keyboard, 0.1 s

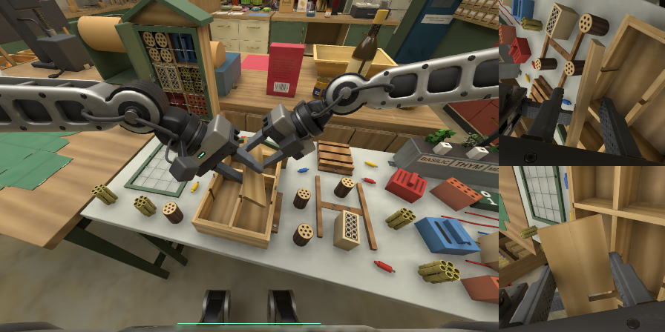R 13 279 272, -71 71 0, 71 71 0, 57. L -3 267 217, 71 71 0, -71 71 0, 40. Base. Head 0 49. Camera 442, 0 75 66, 100 0 0

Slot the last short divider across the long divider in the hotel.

R> x10 L> w1 x40
